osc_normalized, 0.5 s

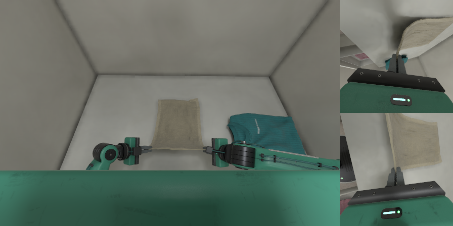R 349 -171 964, 39 38 -84, 91 -1 42, 3. L 353 98 962, 30 -67 -67, 91 -1 42, 3. Base. Head 0 57. Camera 122 -1 1638, 54 0 -84, 0 -100 0

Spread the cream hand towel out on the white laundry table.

[0.007, 0.000, -0.002, 0.000, 0.000, 0.000, 1.00, 0.007, 0.000, -0.002, 0.000, 0.000, 0.000, 1.00, -0.187, 0.000, 0.000, 0.000, 0.000]
